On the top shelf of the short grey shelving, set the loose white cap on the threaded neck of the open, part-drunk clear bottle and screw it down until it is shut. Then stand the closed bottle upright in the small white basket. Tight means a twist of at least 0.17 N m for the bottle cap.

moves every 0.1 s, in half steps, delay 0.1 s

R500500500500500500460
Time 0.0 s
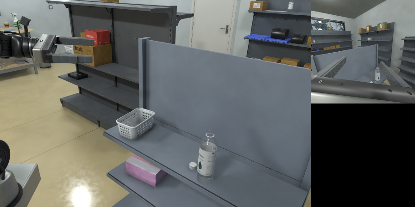C525 R448548460598507517516519403128e372521362

R510506496498498501460
R526514490497496505460
R554526482494492511460
R578540477489488515473
R598550470487486519500
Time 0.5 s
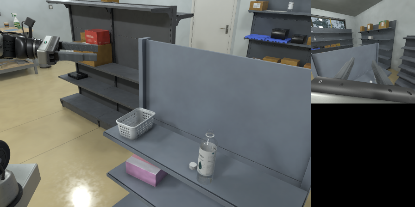C525 R453550458597511520517517403060e372522360

R610558465486484520500
R616560463484484522500e505510472
R618562461483482523500e510506484
R619562463483482523500e516500497
R618562461484482524500e518494511
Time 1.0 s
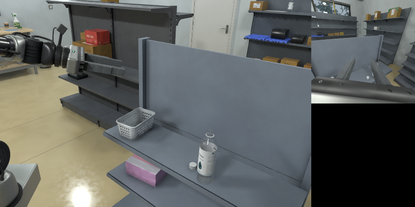C525 R478563450591529529527509404060e372524354

R618562461484482524500e525488526
R618562461484482524500e536484538
R618560461484482522500e551484543
R615558461486482520500
R610552462487484519500
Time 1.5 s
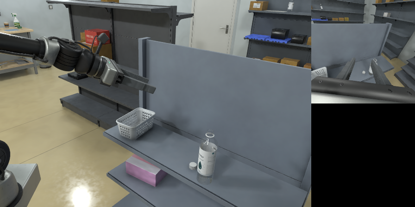C525 R502576443580548535538504408060e381521361

R602546465486486517500
R594544468486486517500
R597548469486486517500
R605556465486484520500
R612564464484484522500
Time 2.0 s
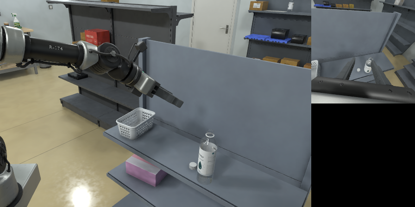C525 R520584436571559538546501411060e399525357

R613570465483484523500
R602576477486486520500
R590580491489490515500e618582498
R566572503
R545556509497498503500
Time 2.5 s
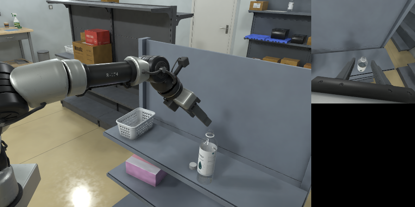C525 R543601431557573538555501417060e433546349

R523534509
R511516504
hold
hold
hold
R508512509
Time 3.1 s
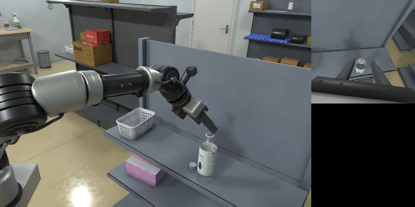C525 R546605432557573538555500417060e437548351

R517524517
R525536526
R529540528
R525534523
R520528520
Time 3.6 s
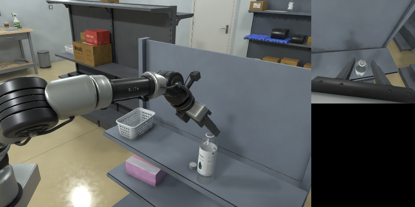C525 R550611437557573538555500417060e442552354

R514516509
hold
hold
R500500500500500500460
R500500500500500500460
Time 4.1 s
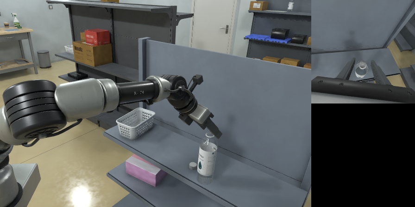C525 R552613438557573538555500417059e444553355

R500500500500500500460
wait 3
R500500500500500500492
hold
hold
R498482501
R494462505
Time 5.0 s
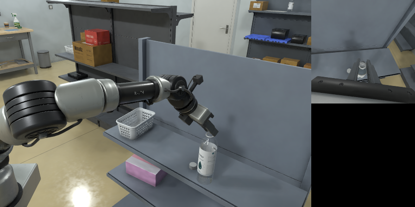C525 R552613438557573538555500417024e444553355

R480444520500496500500
R462438538502492499500
R438452562500484497500
R416472583502480499500
R401488597500476500500
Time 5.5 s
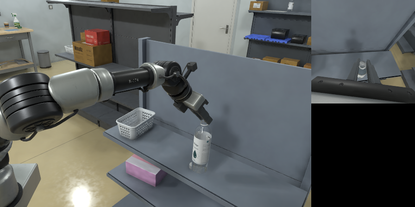C525 R544604446554573542561500421024e441549356

R396496603500476500500
R395498605500476500500e484474524
R395500605500476500500
R393500606500476500500
R394502603500476500500
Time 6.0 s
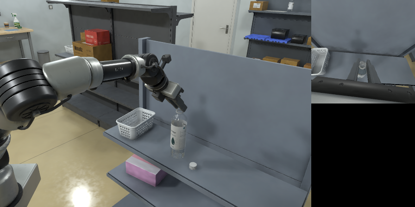C525 R522603468547573550573500432024e438544361

R403510592500478500500
R418522579500480500500
R445540550
R473552526
R491546508
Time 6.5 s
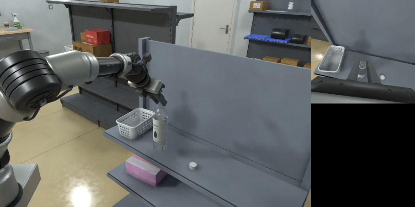C525 R507609482540573555581500441024e438542366

R498534501500498500500
R499518498
R499508498
hold
hold
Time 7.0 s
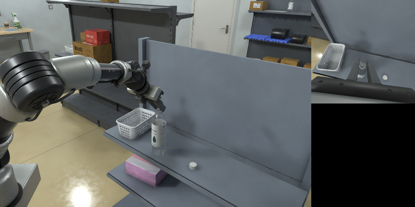C525 R507613483540573556581500442024e439543367

R500500500500500500536
hold
hold
hold
Re495494504
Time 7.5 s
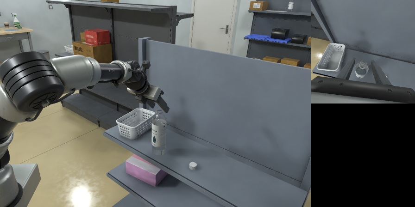C525 R507613483540573556581500442060e439543367

R500502500e488486510
Re482478516
R500498500e478476517
R495484491e480482501
R488466484500502500500e482492479
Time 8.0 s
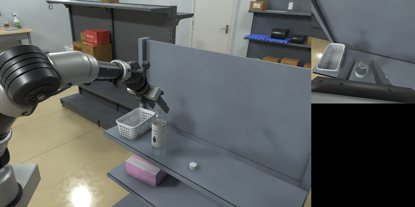C525 R507613483540573556581500442060e436539369

R473448460503514500500e456478464
R460442439504526499500e407444472
R451456426506540500500e361414502
R449478423506548500500e335404535
R451498426507552502500e330414560
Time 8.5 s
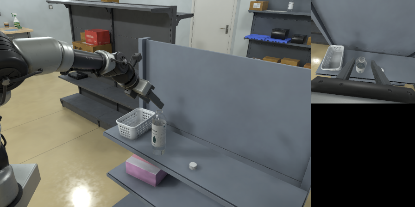C525 R500604473548571551572501430060e423532364

R455506427507552502500e342434568
R458512430504550502500e368456559
R464516434503546503500e404474539
R466516434503544503500
R477522430504548507500
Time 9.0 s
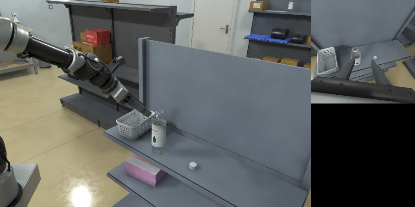C525 R491605457564570532540505409060e391518376

R494536423500554516500
R515546434497548524500
R530546458493530525500
R537536481493514522500
R543526497494504518500e491506635
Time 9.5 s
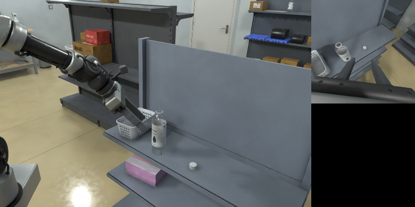C525 R493614445560579513513507401060e388517389

R547522502495500515500e499514630
R552526505496498517500
R555534508496496520500
R559536513494494521500
R560538514494492524500e587534560
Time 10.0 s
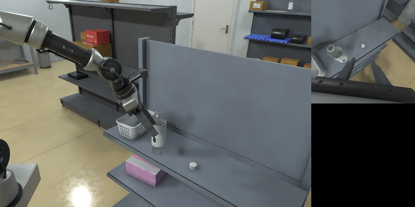C525 R503619446549587510513504401060e393521413

R563540514494490524500e603534533
R567540513495490525500e617536510
R570540511494492524500e622542497
R576542511492492528500e635556494
R588552516491490532500e658584495
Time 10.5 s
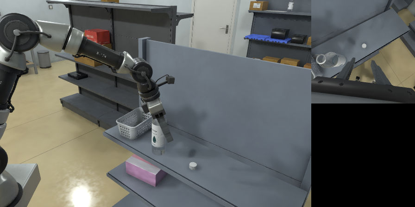C525 R517627449532594508519502402060e416530417

R598564515492488536500e675616497
R598578515492490536500e673642501
R590584515494492532500e657664504
R574592515494496527500e631674513
R560598514494498521500e606678519
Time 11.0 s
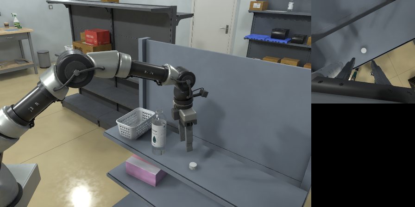C525 R535643453507600502525501403060e449558418

R542586511495500515500
R528566508
R515538505498502504500
R508518503
hold
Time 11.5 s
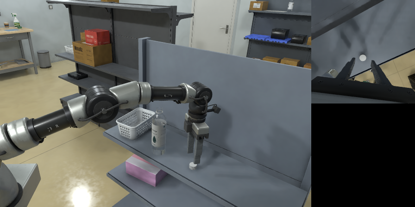C525 R541656454500600500524500403060e460582421

R501502502
hold
hold
hold
R501516502502502499500
R501534502500506500500
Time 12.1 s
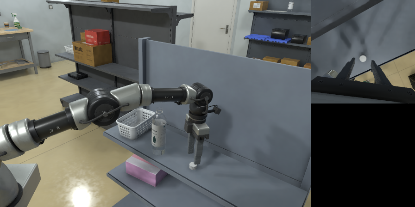C525 R541656454500600500524500403060e460583421

R501548502500510500500
R504554502500512500500
R501546502
R500538500
R500522500
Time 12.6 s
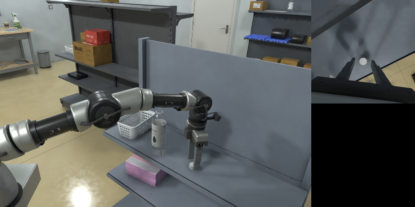C525 R542664455500600500518500402060e461585422

hold
hold
R500500500500500500460
R500500500500500500460
R500500500500500500460
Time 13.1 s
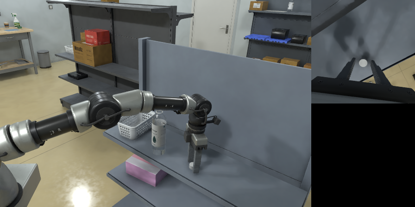C525 R542667455500600500518500402037e461586422

R500500500500500500470
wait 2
R496482501
R490460501
R480426501
R469402501
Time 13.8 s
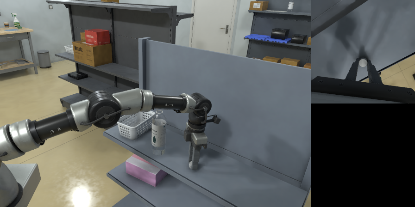C525 R541664455500600500518500402030e459581421

R464382502
R462372502
R462368502
R459368501
R459366501
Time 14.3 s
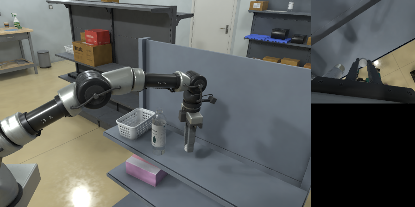C525 R534639455500600500518500402030e452563420

R457368503
R454370511
R447378522
R437398547
R428424570
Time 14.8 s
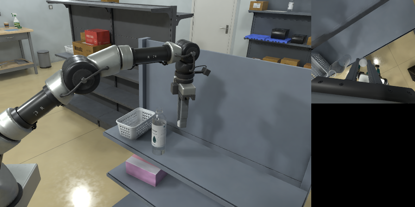C525 R524613457500600500518500402029e445553420

R421454592
R422480602
R430502596e460488545
R442514582
R461524555
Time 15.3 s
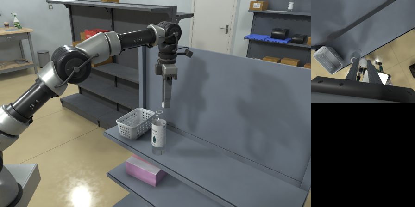C525 R509605476500600500518500402029e437550428

R479526531
R492524512
hold
hold
hold
